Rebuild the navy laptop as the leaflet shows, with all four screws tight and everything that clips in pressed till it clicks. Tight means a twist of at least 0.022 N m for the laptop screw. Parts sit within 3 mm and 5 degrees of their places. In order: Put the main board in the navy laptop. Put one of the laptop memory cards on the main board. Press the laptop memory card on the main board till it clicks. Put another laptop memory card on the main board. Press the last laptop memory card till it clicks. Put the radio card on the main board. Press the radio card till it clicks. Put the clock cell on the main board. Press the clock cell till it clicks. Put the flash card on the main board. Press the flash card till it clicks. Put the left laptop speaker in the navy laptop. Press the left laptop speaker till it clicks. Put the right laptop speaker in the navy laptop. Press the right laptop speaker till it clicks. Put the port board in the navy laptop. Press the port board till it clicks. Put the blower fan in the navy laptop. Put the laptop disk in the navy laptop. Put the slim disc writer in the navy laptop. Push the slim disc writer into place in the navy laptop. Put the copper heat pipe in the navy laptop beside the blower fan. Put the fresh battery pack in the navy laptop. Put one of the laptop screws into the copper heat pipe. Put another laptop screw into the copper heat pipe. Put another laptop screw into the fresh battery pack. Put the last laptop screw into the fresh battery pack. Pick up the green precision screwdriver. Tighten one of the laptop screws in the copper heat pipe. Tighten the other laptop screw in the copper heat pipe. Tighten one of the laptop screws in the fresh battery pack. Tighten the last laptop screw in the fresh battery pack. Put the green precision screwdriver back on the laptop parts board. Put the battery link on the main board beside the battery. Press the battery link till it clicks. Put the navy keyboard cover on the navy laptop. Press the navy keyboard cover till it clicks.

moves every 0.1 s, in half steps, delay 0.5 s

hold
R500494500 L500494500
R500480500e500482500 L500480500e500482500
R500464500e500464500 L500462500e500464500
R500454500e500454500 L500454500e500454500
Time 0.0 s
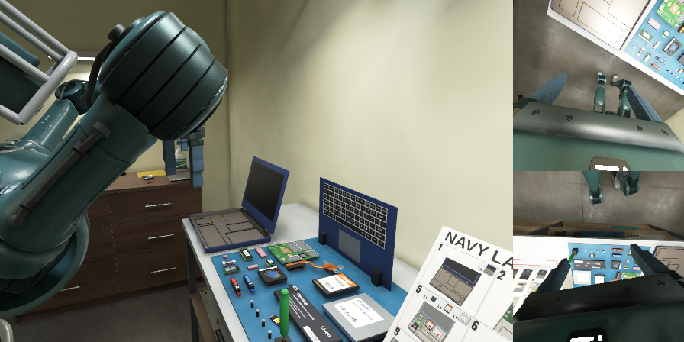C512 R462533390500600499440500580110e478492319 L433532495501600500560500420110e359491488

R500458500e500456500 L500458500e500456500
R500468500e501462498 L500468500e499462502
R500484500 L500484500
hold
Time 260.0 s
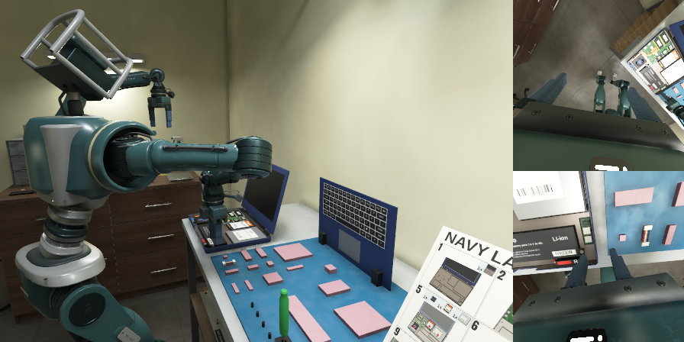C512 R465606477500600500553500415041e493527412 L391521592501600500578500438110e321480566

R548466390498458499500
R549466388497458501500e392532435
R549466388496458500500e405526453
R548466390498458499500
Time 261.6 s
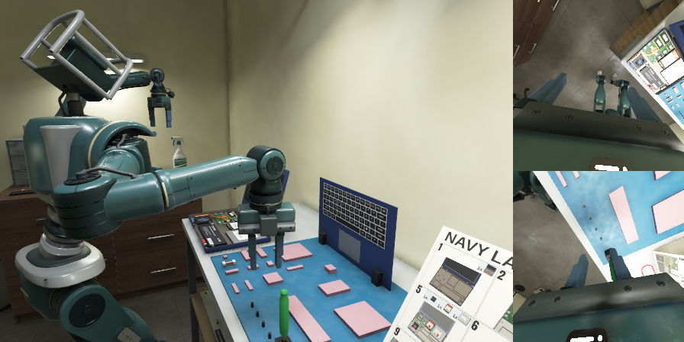C512 R504578387500600500598500518041e435533359 L391520592501600501578500438110e321480566

hold
hold
hold
hold
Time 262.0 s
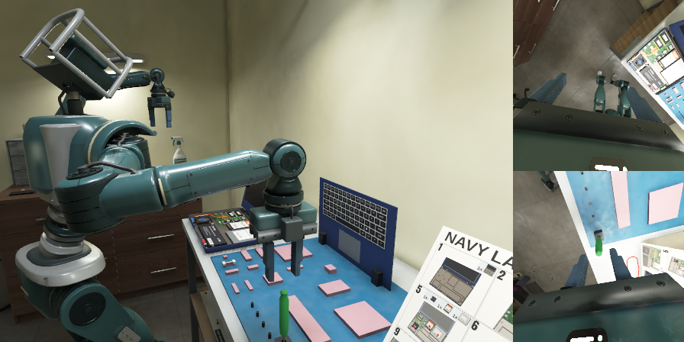C512 R509574374500600501594500535041e437531359 L391521592501600500578500438110e321480566

R500502500
hold
hold
hold
R499514497
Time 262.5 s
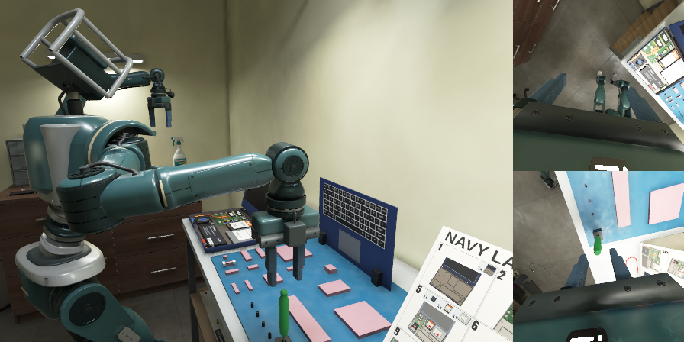C512 R510576374500600500593500536041e437532359 L391521592501600500578500438110e321480566

R497530494503502499500
R498546495e494518499
R499556497e496520500
R500560500e497520501
R502558501
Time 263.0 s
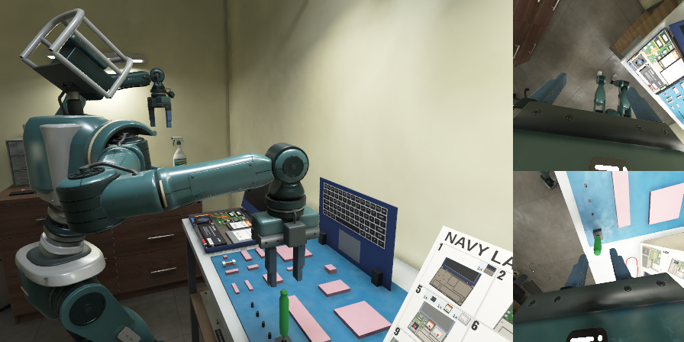C512 R510576374500600500593500536041e436532359 L391521592501600500578500438110e321480566

R500552500
R500540500
R500522500
hold
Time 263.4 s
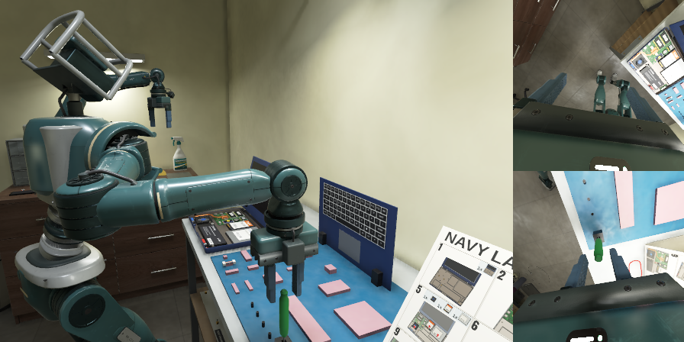C512 R509586373500600501594499535041e435535359 L391521592501600500578500438110e321480566

hold
R500498500500500500460
hold
R500500500
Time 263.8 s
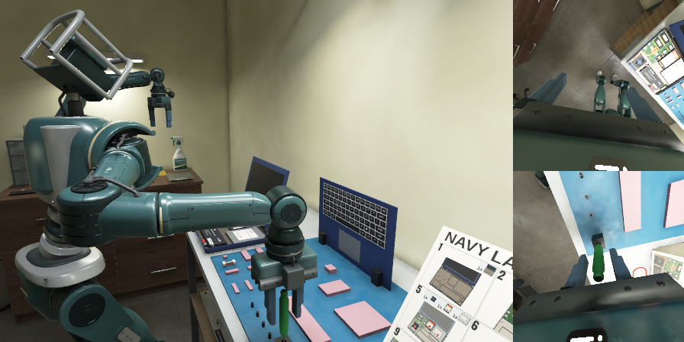C512 R509596374500600502594499535041e435537359 L391521592501600500578500438110e321480566

hold
hold
hold
hold
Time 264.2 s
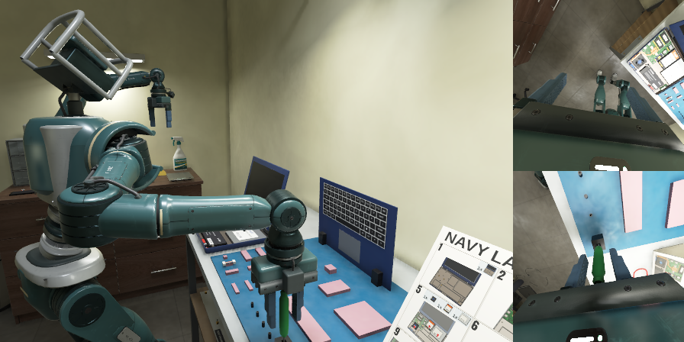C512 R509596374501600502594499535032e435537359 L391521592501600500578500438110e321480566

hold
hold
hold
R500488500
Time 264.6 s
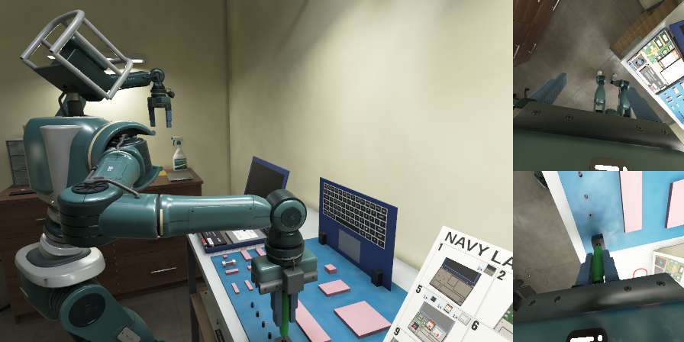C512 R509596374501600502594499535017e435537359 L391521592501600500578500438110e321480566

R500474500
R500458500e498494499
R499452502e498494499
R500456500e498494499
R500466500
R500482500
R500494500
hold
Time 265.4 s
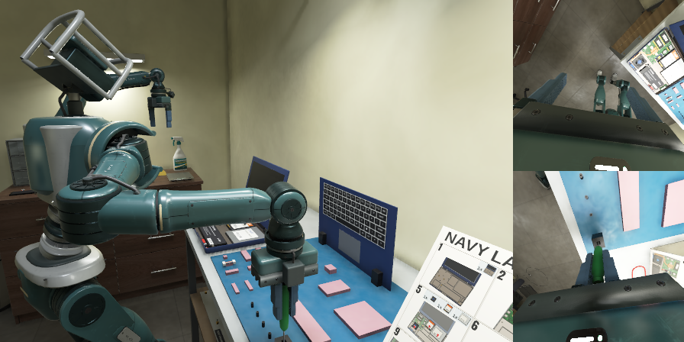C512 R509590374501600502594499535017e435536359 L391521592501600500578500438110e321480566

hold
hold
hold
hold
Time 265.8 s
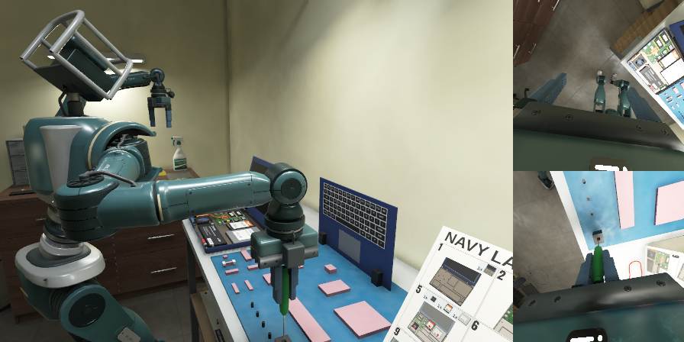C512 R509584374501600501594499535017e435535359 L391521592501600500578500438110e321480566

R499488502
R499478506500498500500
R493480526500490500500
R488490550500480500500
R479496579500468500500e502506501
R474498602500460500500e510508503
R472500614500456500500e522502505
R472502616500456500500e530496507
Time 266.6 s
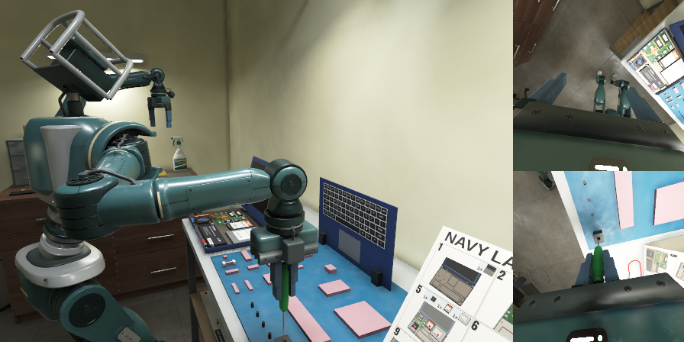C512 R509582375501600502593499536017e435534359 L391521592501600500578500438110e321480566

R470500615500456500500e539500511
R470498615500456500500e552496518
R472500616501456503500e561496521
R472502616501456503500e569494527
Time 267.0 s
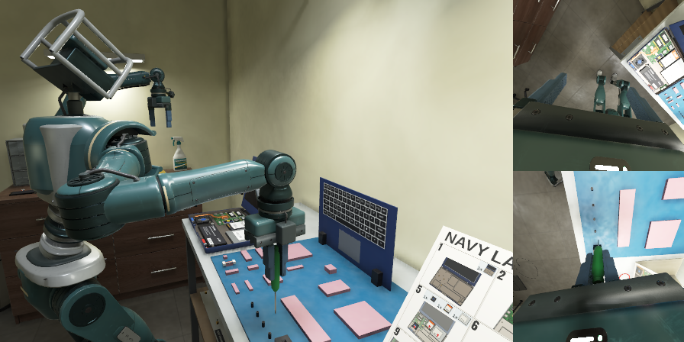C512 R505581392501600501582499557017e438534360 L391520592501600500578500438110e321480566

R471500613500456500500e577492538
R470498615500454500500e583494545
R470500615502456501500
R472500616502456501500
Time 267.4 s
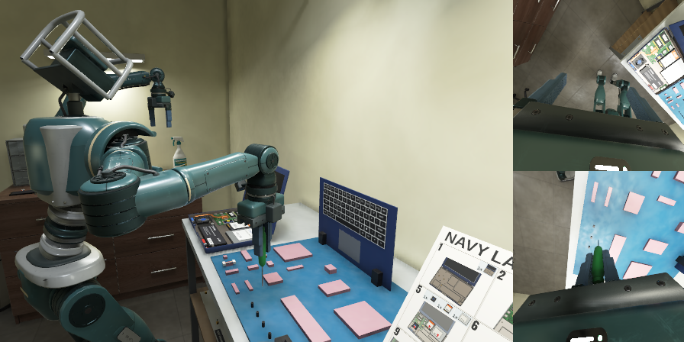C512 R498581416500600501560499580017e448533363 L391520591501600501578500438110e321480566

R470502615500456500500
R472498616500456500500
R472498616503456499500
R470500615502456501500
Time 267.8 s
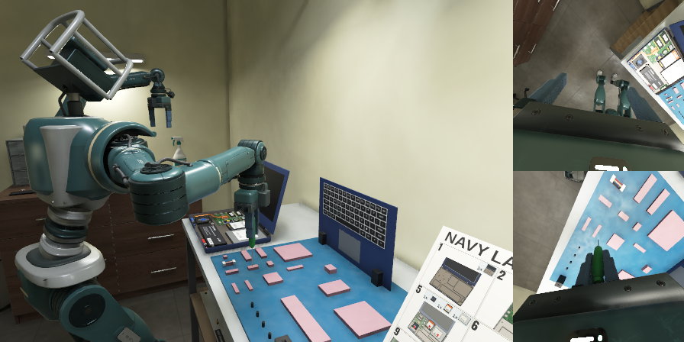C512 R492581440500600500530500595017e465532373 L391520592501600500578500438110e321480566

R471500613500456500500
R470500615500456500500
R470500615501456498500
R470500615503456499500e525488621
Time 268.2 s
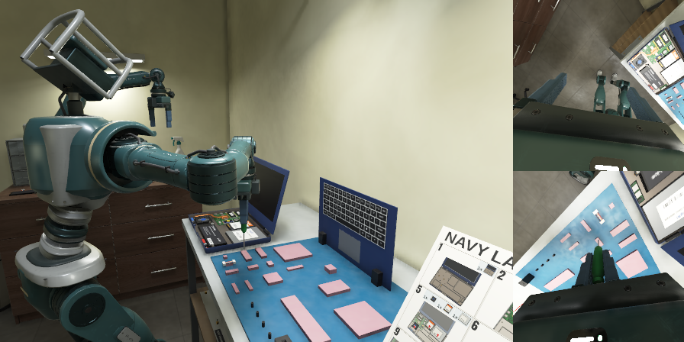C512 R486581464499600500499500600017e484528392 L391521592501600501578500438110e321480566

R471498613502454501500
R471500613500456500500
R470504615500456500500
R471506613501456498500
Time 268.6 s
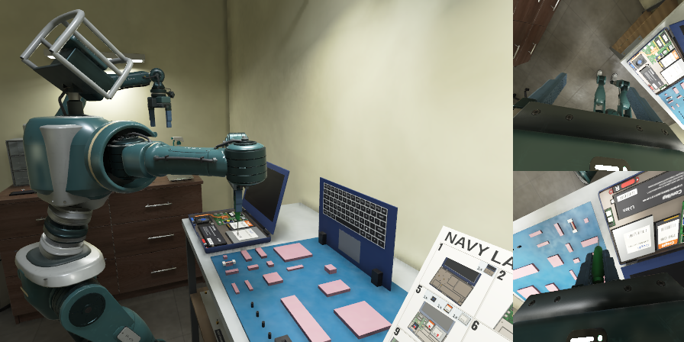C512 R480581488499600499467500595017e495527418 L391521592501600501578500438110e321480566

R471508613503456499500
R471510613503456499500
R471514613503456499500
R471516613501456498500
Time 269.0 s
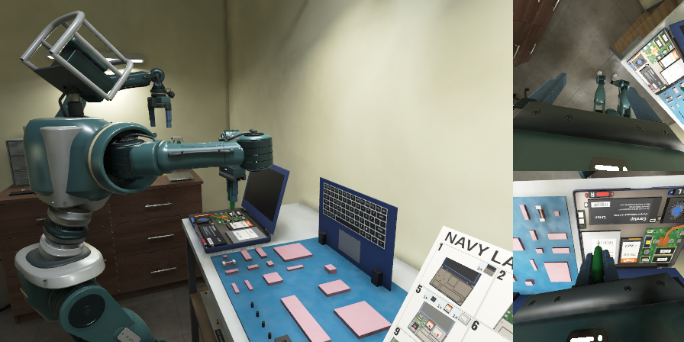C512 R474581512499600499439500579017e496525444 L391520592501600501578500438110e321481566

R471516613500456500500
R473516610500456500500
R477514596503462499500
R483512577503470499500
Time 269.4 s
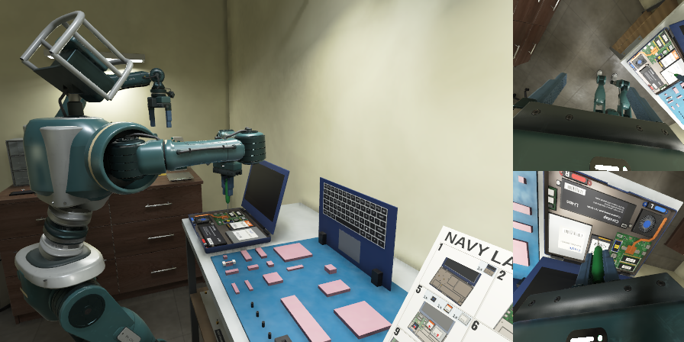C512 R468583535500600500417500556017e490527467 L391521592501600501578500438110e321481566

R491514547503482499500
R498518521
R503514504501498498500
hold
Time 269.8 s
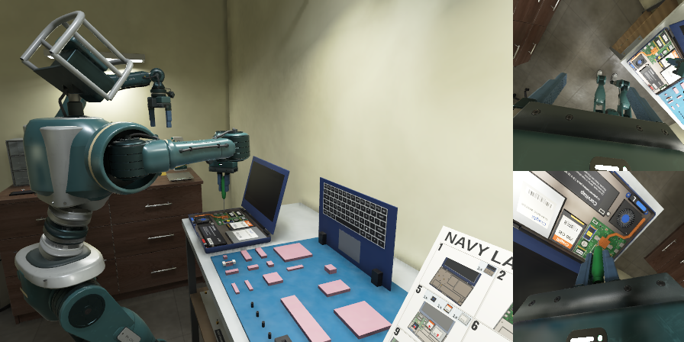C512 R462586559500600499404500527017e476529488 L391521592501600501578500438110e321481566

R502498501500500500500
hold
hold
hold
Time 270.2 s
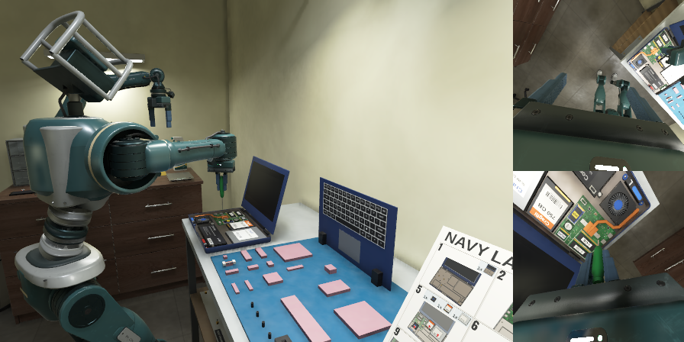C512 R460590567500600500401500516017e471531493 L391521592501600500578500438110e321481566

hold
R499512497
R498522495
R500524496
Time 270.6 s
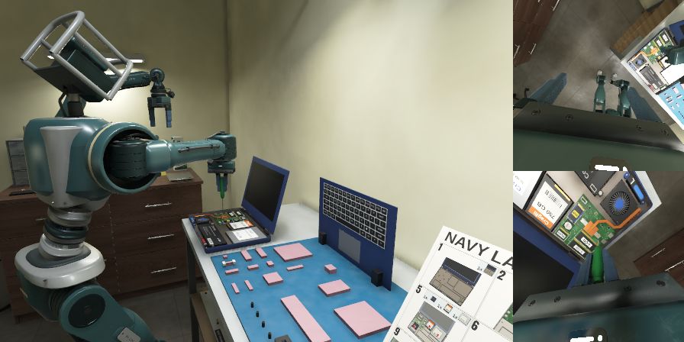C512 R460590568500600500401500516017e471531493 L391521592501600500578500438110e321481566

R501516498
hold
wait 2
R500502500
R500506500500508500500
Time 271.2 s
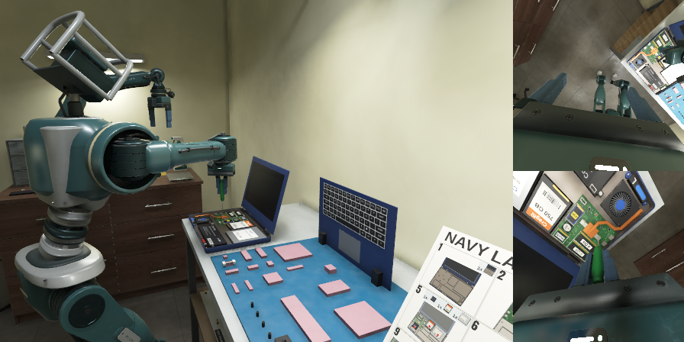C512 R460593567500600500401500516017e471533493 L391521592501600500578500438110e321481566

R500506500500550500500
R500504500500596500500
R500504500500620500500
R501504498500626500500
R501504498500626500500
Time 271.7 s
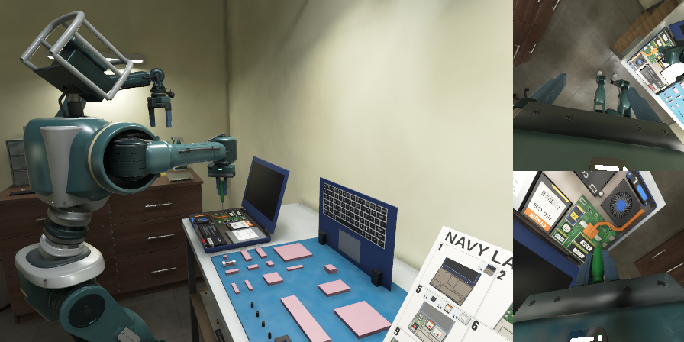C512 R460594567500600500402500518017e471533493 L391521592501600500578500438110e321481566

R501504498502626501500
R500504500501626503500
R500504500499626502500e499496497
R500504500500626500500
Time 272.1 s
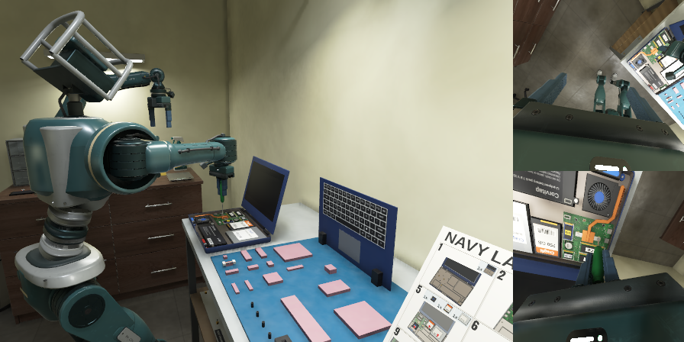C512 R460594567501600500441501581017e471533493 L391521592501600500578500438110e321481566

R498504499500626500500
R498504499500626500500
R500504500502626501500
R500504500502624501500
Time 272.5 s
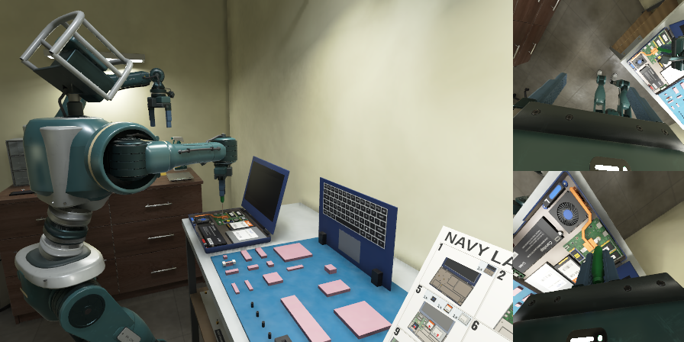C512 R460594566500600500527500596017e471533493 L391520591501600500578500438110e321480566

R499504502501624503500
R499504502499626502500
R499504502500626500500
R499504502500626500500
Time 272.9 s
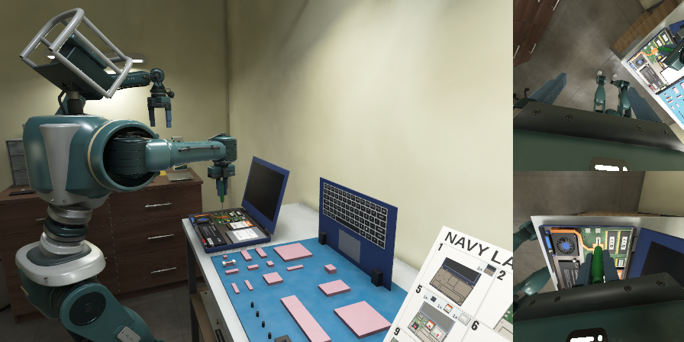C512 R460594566500600500592500539017e471532492 L391521592501600500578500438110e321480566

R499504502502624501500
R499504502502624501500
R499504502500626500500e500494500
R501504503500626500500
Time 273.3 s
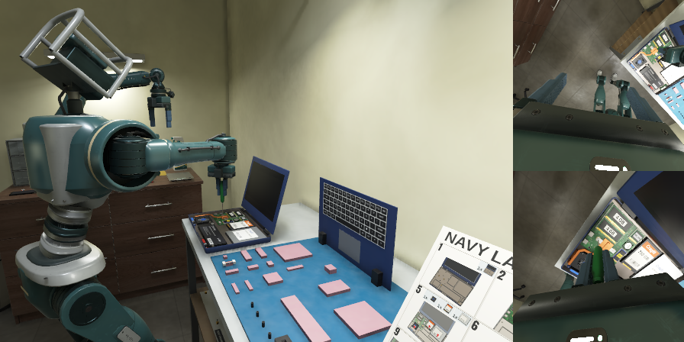C512 R460594566500600499588500452017e471533493 L391521592501600500578500438110e321480566

R501504503500626500500
R501504503502624501500
R502504501502616501500
R502504501500576500500
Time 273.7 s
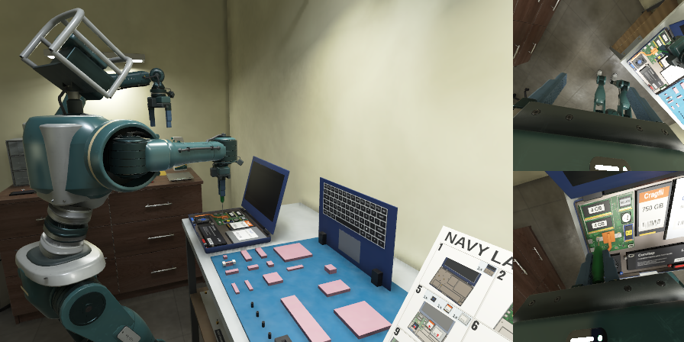C512 R459594566500600500517500401017e471532493 L391521591501600501578500438110e321480566

R502504501500530500500
hold
hold
R502498501
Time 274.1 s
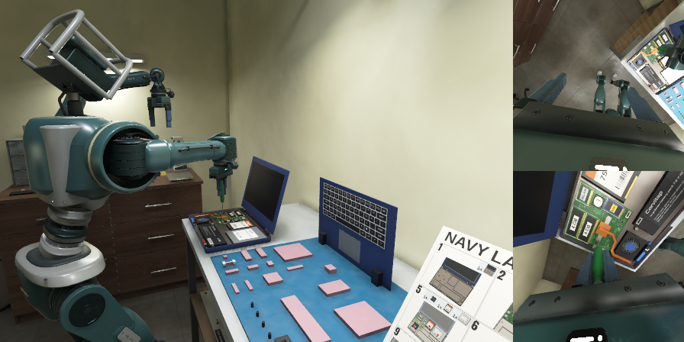C512 R459594567500600500435500424017e471532493 L391520591501600501578500438110e321480566

R500494500500492500500
R500492500500450500500
R498496499500404500500
R500498500501380498500
R500500500501376498500
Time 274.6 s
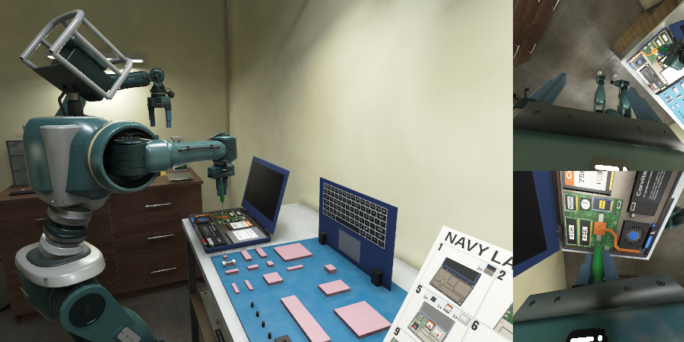C512 R459594567500600500426500433017e471532493 L391521591501600500578500438110e321480566

R500500500500376500500
R501500498500376500500
R501500498500374500500
R501500498501374498500
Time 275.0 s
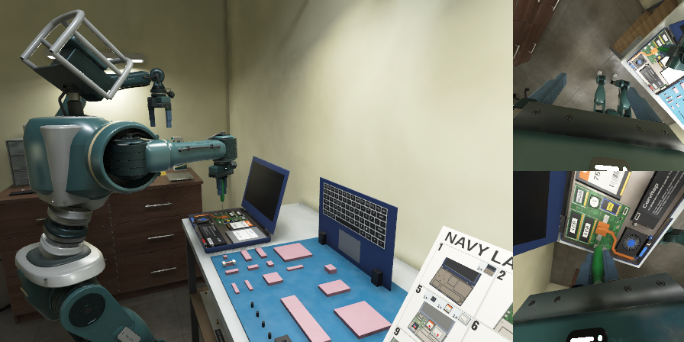C512 R459593567500600500462500407017e471531493 L391521592501600500578500438110e321480566

R500500500501376498500
R500500500500376500500
R503500499500374500500
R503500499500374500500
